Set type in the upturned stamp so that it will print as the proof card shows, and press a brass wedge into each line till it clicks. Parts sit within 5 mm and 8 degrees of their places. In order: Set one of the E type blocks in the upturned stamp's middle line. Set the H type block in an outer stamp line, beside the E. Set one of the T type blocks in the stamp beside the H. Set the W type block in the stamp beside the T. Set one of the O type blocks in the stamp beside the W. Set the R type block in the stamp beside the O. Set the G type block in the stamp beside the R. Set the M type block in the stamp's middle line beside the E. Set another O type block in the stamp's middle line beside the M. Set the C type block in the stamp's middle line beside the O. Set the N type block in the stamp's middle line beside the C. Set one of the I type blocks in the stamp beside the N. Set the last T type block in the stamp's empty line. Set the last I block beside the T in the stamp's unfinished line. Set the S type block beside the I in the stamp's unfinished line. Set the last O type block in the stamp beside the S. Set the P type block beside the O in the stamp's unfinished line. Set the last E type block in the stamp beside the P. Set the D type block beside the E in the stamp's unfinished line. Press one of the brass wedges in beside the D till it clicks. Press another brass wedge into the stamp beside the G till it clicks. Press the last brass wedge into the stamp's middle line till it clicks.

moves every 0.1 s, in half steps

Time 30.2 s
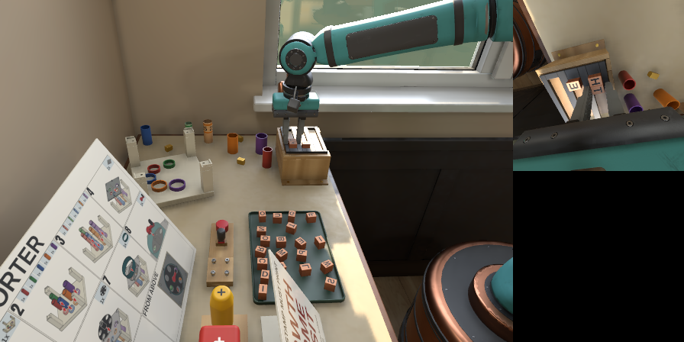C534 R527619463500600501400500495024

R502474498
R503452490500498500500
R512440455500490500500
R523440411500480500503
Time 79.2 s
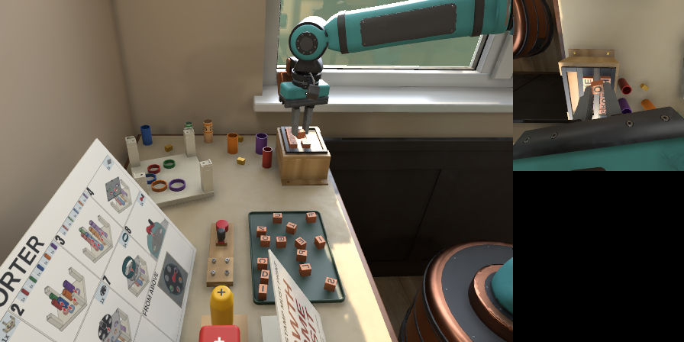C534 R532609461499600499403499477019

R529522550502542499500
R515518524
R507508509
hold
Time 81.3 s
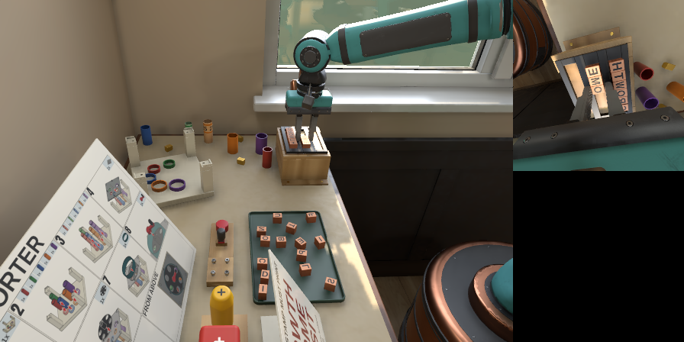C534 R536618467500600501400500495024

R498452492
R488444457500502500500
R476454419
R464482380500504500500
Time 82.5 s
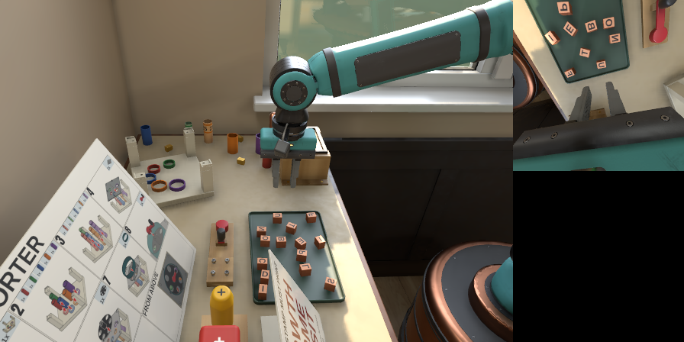C534 R517619411500600501400500500027

R455526350498504502500
R454526350498504500500
R455528356
R460534374498504500500
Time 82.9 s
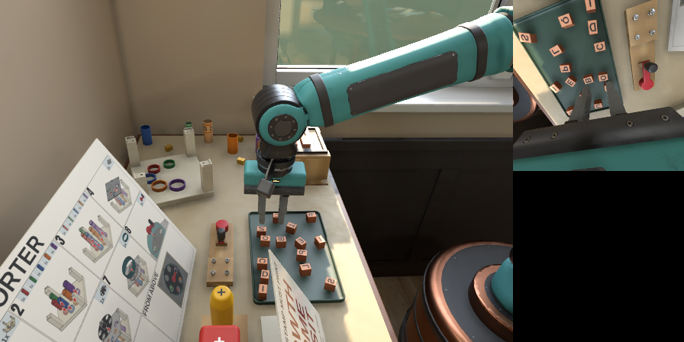C534 R511623390500600501400500502027

R470540399
R481546434
R491544464
R498532486
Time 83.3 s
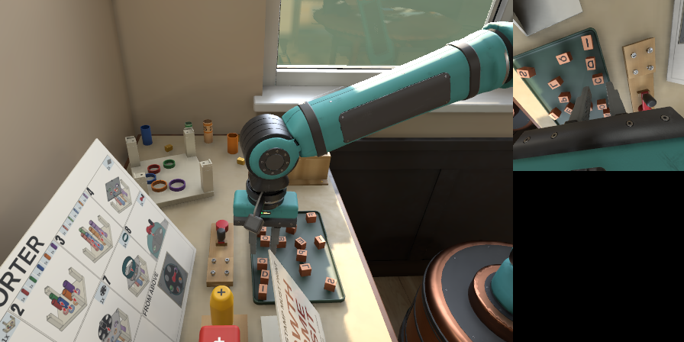C534 R506631376500600500400500503027

R500516496
hold
hold
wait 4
R502496504
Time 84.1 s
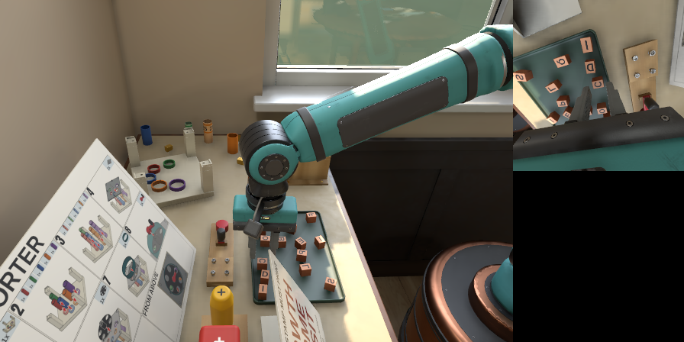C534 R506633376500600500400500503027

hold
hold
hold
hold
R500506500500502500500
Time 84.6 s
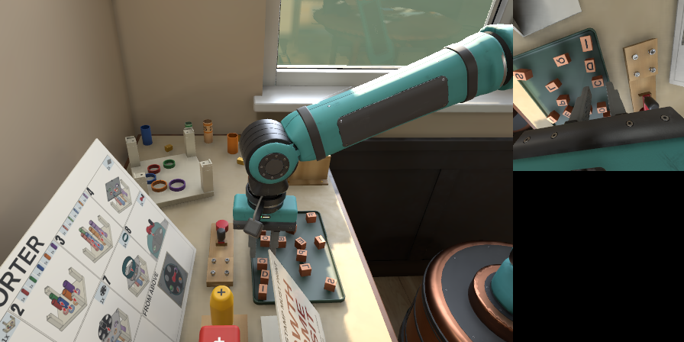C534 R506633376500600500400500503027

R500514500
R502522500
R502522500500502500500
R502518500
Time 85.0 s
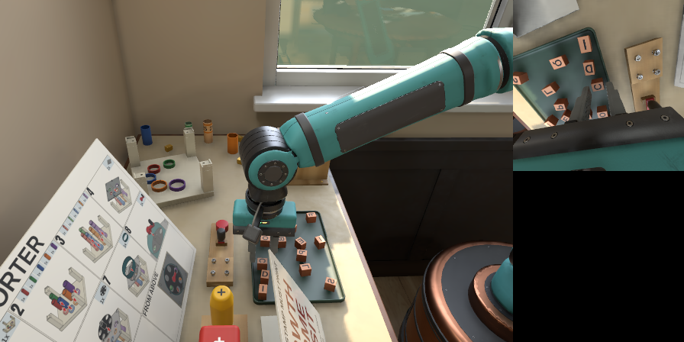C534 R506636376500600500400500504027

R502512500
R502508502
R502504502500500500473
hold
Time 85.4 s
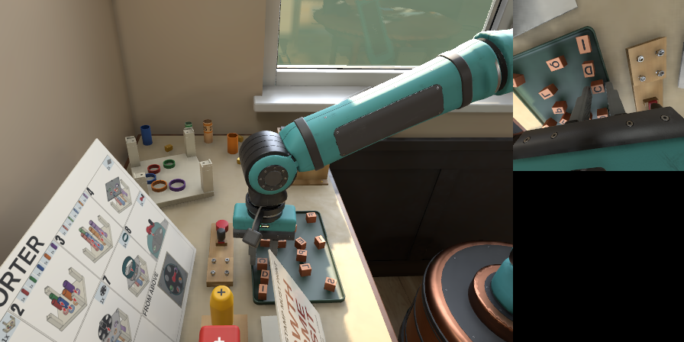C534 R506638376500600500400500505025

hold
hold
R500494500
R500472500
R502446504
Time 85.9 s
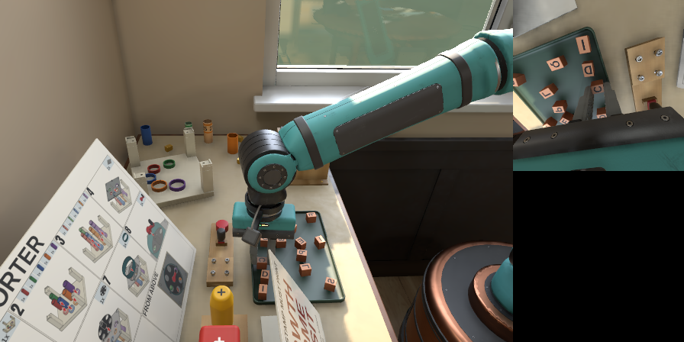C534 R506636376500600500400500505019

R509424522
R516420545500498500500
R528432585
R537448619500496500500
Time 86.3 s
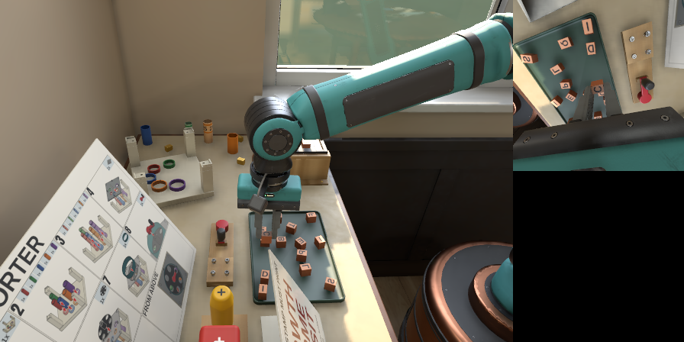C534 R509624384500600500400500504019

R545458642
R547462654500496500500
R550462657502496500500
R550464657502496500500
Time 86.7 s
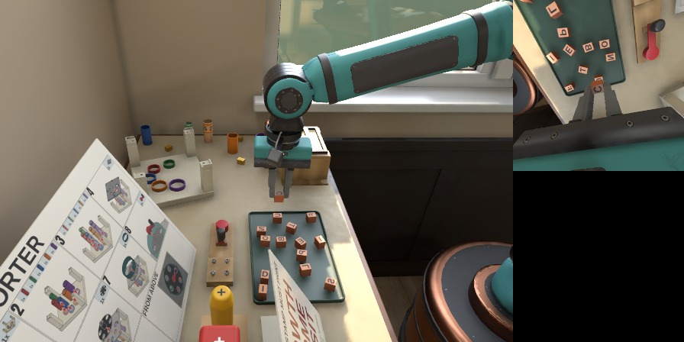C534 R515619406500600499400500502019

R551464657502496500500
R550464658502496500500
R551464658502496500500
R550464656502496500500
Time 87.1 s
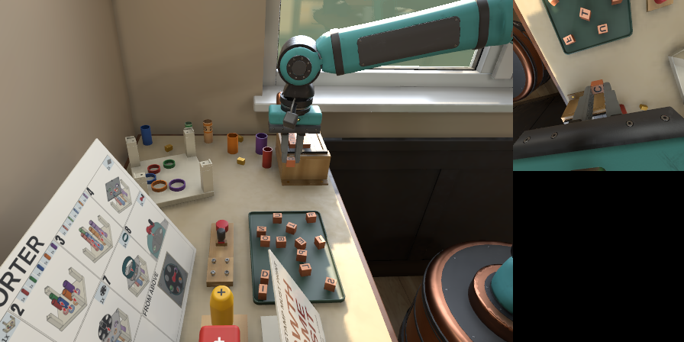C534 R524613435500600499400500499019

R551470656502496500500
R550474655502496500500
R547486647502496500500
R541496631502496500500
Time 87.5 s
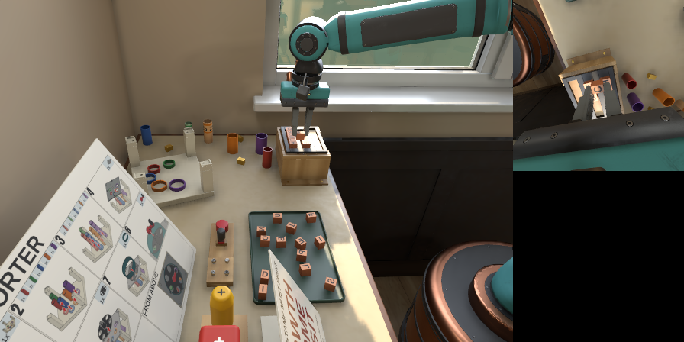C534 R532609460500600499400500497019

R531512599
R522520569
R513520537
R507510516
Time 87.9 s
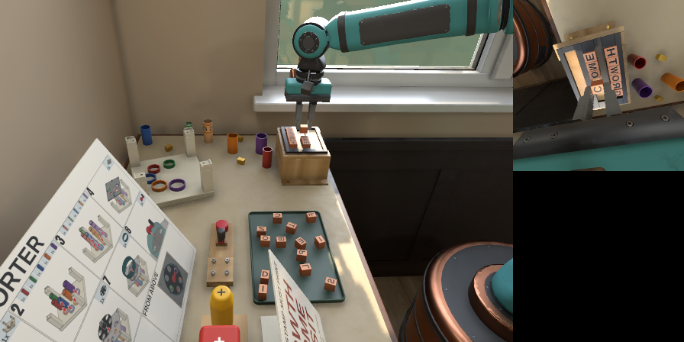C534 R535612471500600500400500496019

hold
hold
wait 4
R502498496
hold
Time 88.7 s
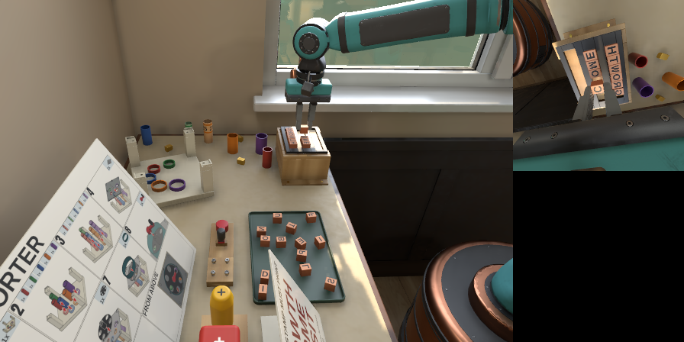C534 R535613472500600500400500496019

hold
R502496496
hold
hold
hold
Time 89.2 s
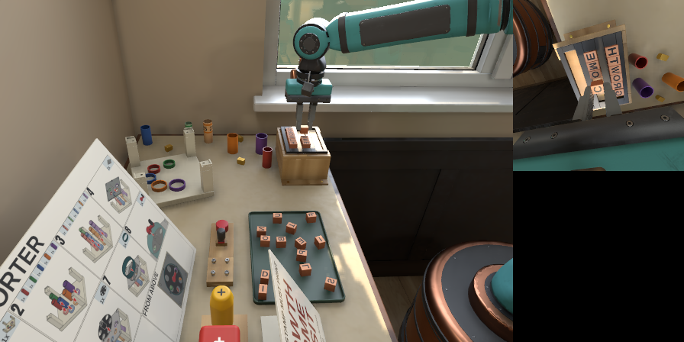C534 R535613471500600500400500496019

R500504498
R500510498502498500500
R500518498
R502520498
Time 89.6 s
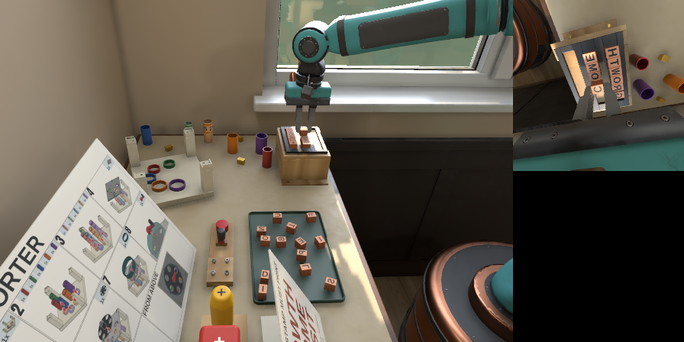C534 R535615471500600501400500495019

R502518500500500500500
R502512500
R504508500
R504504498
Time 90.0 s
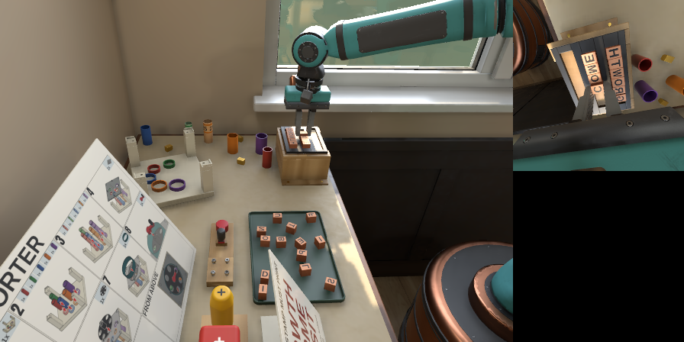C534 R535617471500600500400500495019

R504504496
R502504494
hold
R502500496500500500510
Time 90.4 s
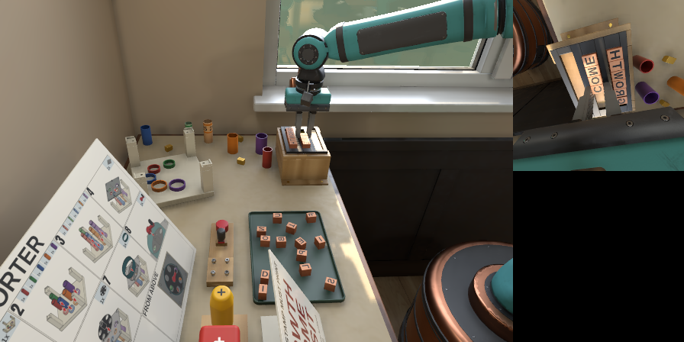C534 R535618471500600500400500495019

R502498498500500500505
R502498498
hold
R500494498
R500474498
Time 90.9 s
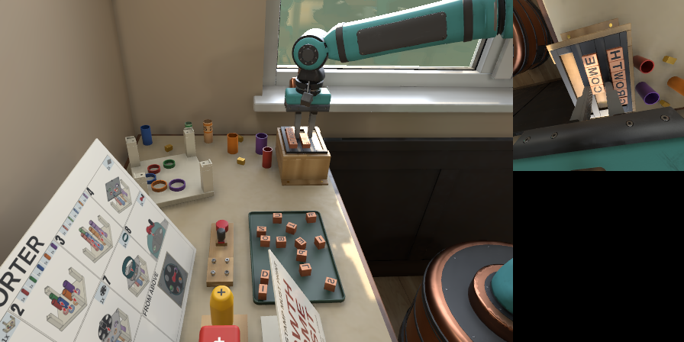C534 R535618471500600500400500495024

R498454490
R484444453500502500500
R466452410500504500503
R450480374500506500500
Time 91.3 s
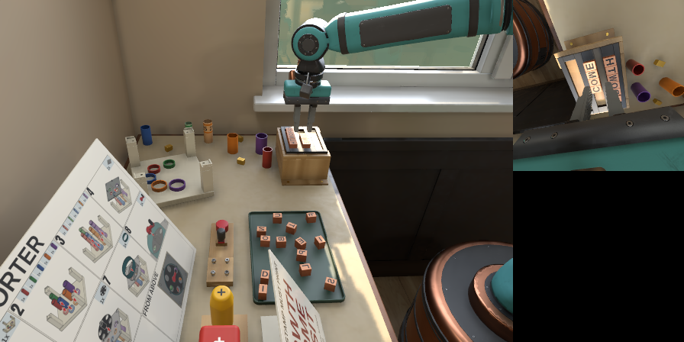C534 R533611465500600500400500496027

R444508354500506500500
R440530348500506500500
R441540347500506500500
R442546349498506502500
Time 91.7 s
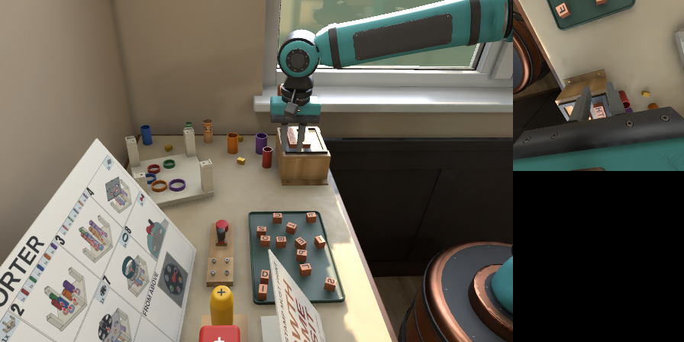C534 R523614441501600501400501500027

R442548350498506502500
R441548350498506502500
R442548353498506500500
R447550363498506500500
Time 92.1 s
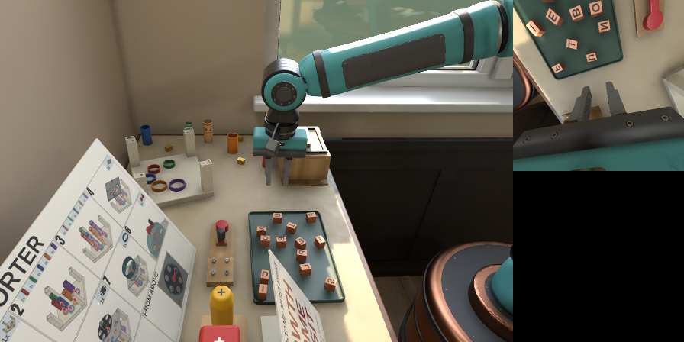C534 R513622417500600501400500503027

R454548379
R466546409
R477542439498502500500
R488530469
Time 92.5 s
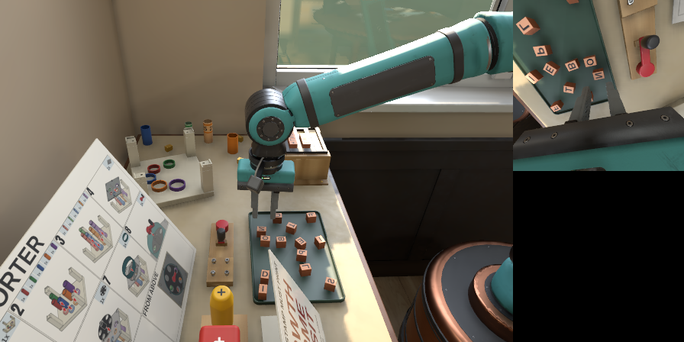C534 R507629401500600500400500505027

hold
hold
R502500500500500502500
hold
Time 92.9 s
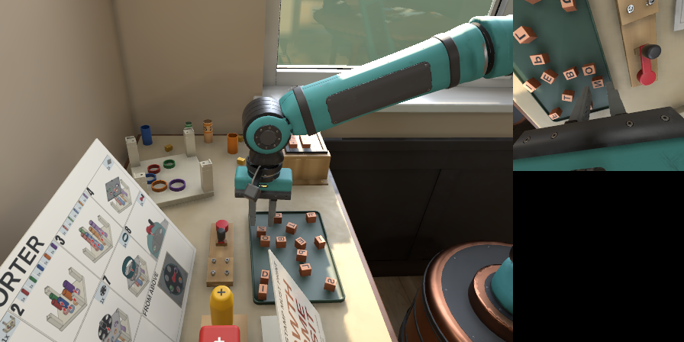C534 R506633398500600500400500506027

R502498500
hold
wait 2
R500498502
hold
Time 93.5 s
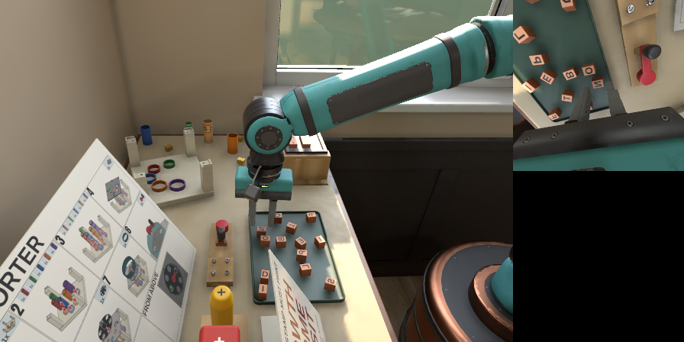C534 R506633398500600500400500506027

hold
hold
R502496500
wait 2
R502504500
R504512500500502500500
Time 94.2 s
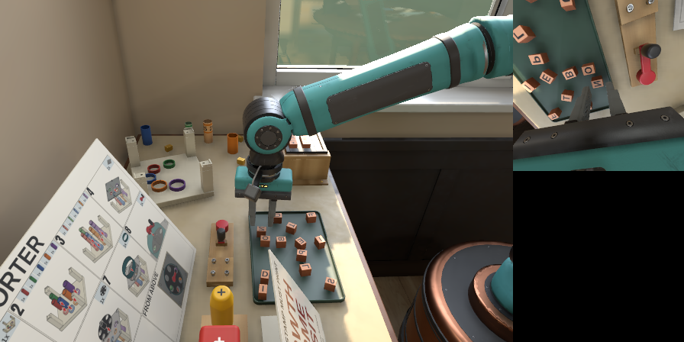C534 R506633399500600500400500506027

R504520500
R502522500
R502520500
R502514500
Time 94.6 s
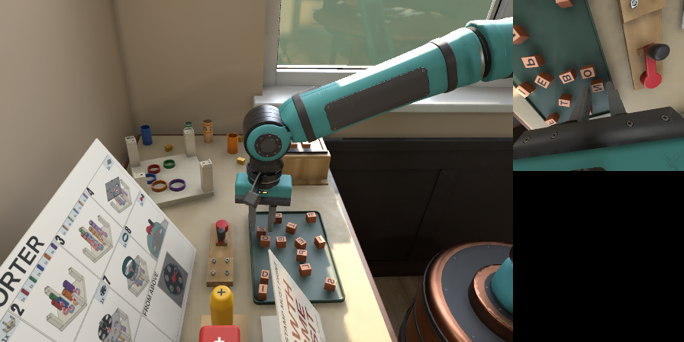C534 R506637399500600500400500506027

R502508500
R502502500500500500473
hold
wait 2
R502494500
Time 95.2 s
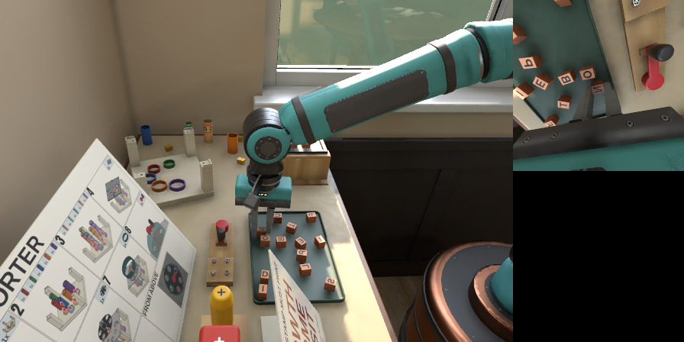C534 R506638399500600500400500506019

R502474500
R502450506
R512432529500498500500
R524430559
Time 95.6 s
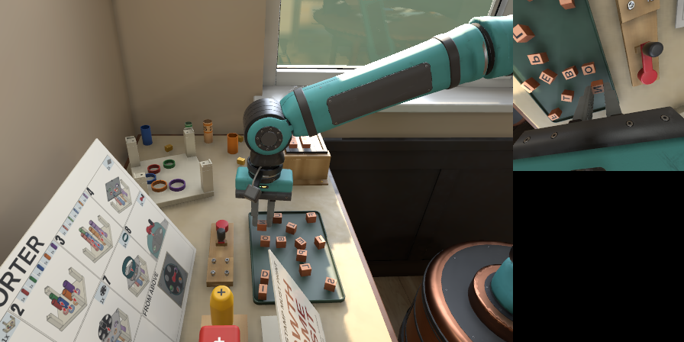C534 R507632400500600500400500506019

R536434594500496500500
R545440618500496500500
R551444631500494500500
R554446638500494500500
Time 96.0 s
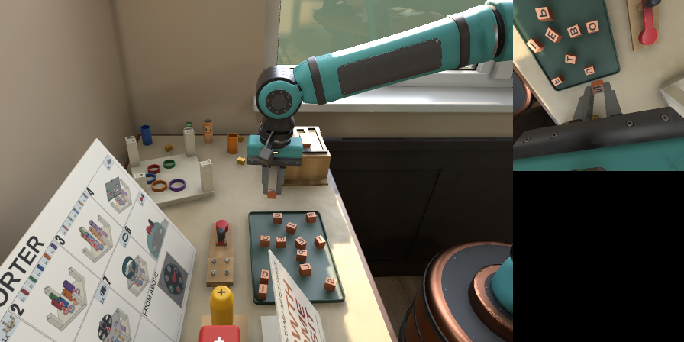C534 R513622417500600499400500504019

R555448638502494500500
R556448638502494500500
R555450639502494500500
R556452639502494500500
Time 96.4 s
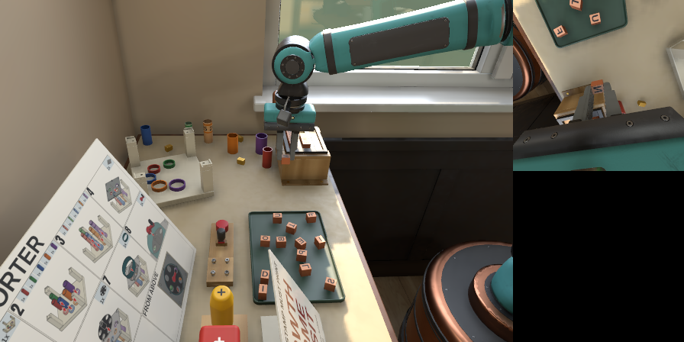C534 R522614440500600499400500500019

R556464642
R555478640502494498500
R552492633
R546502615502494500500
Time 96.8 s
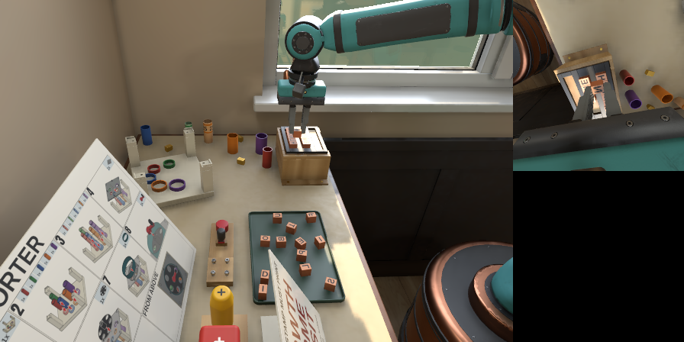C534 R530609463500600499400500497019

R536512587502496500500
R524520557
R513518531
hold
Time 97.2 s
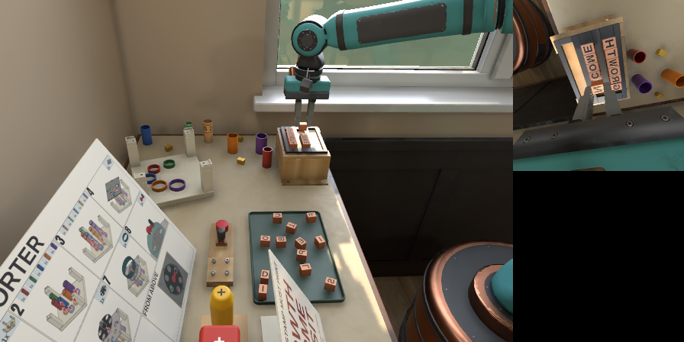C534 R535612475500600500400500496019

hold
hold
hold
R502502498
R502508498502500500500
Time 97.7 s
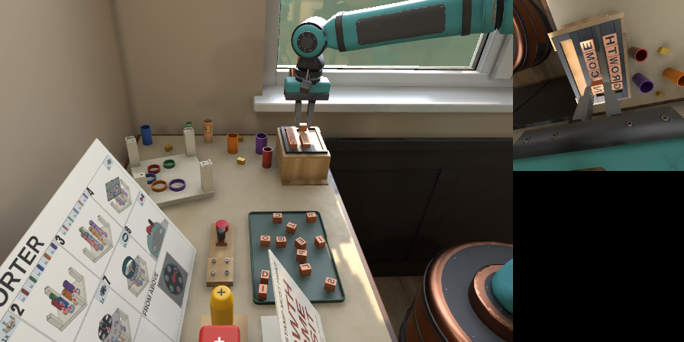C534 R535613475500600500400500496019

R502516498
R502520498
R502518498
R502514498
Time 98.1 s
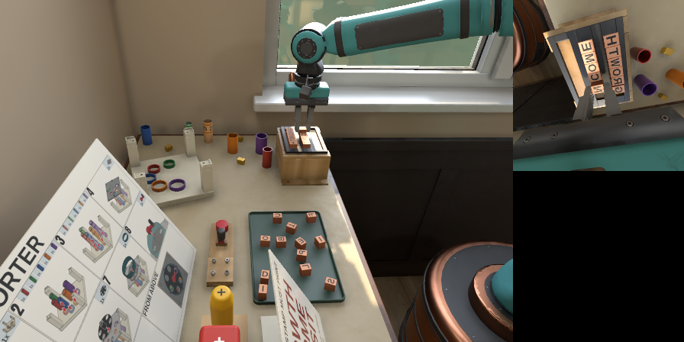C534 R535616475500600501400500496019

R504508498
R504504498
R504502496
R502502494
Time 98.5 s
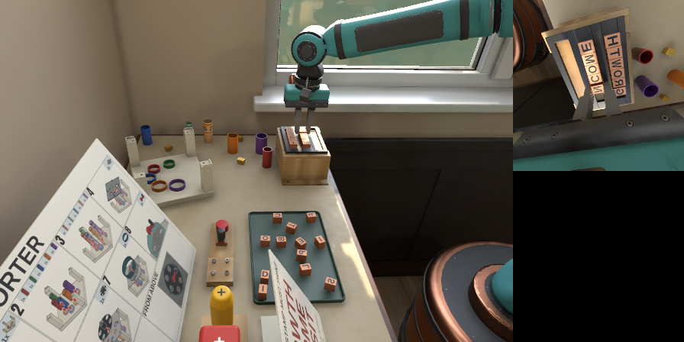C534 R535618475500600501400500496019

R502502494
R502502496500500500510
R502500498500500500505
R502494498
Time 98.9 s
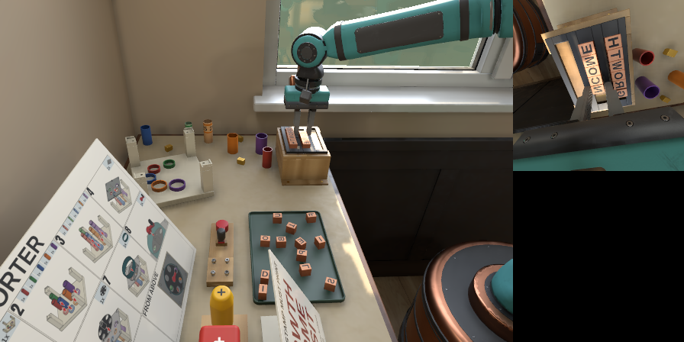C534 R535618475500600501400500496024

R502474498
R500452492502496500500
R502444458502474498500
R500452416500448496503
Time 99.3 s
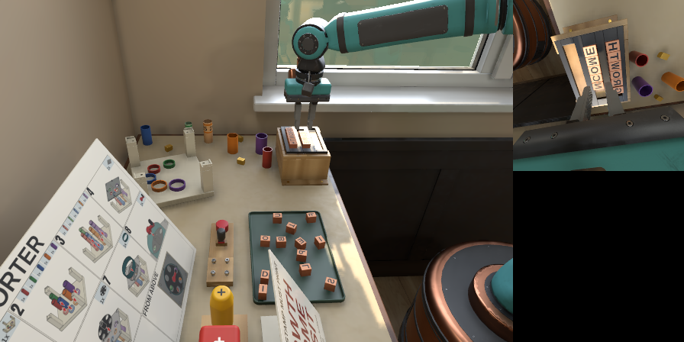C534 R535612472501600502401501488024

R502478376500424494500
R502502354499410494500
R502518345498404493500
R502524344497402492500
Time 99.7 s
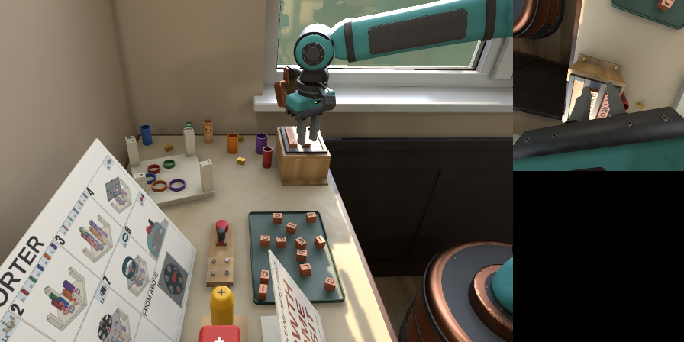C534 R535612448504600503419504442027

R502530344495402492500
R501538345495404491500
R500542346495404491500
R501544346493406490500
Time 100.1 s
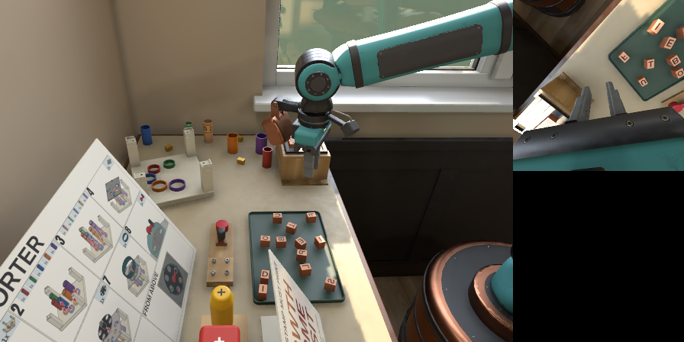C534 R535618423507600504462506408027

R502544347491406491500
R502544349490408491500
R502544363490414492500
R501542380492426494500
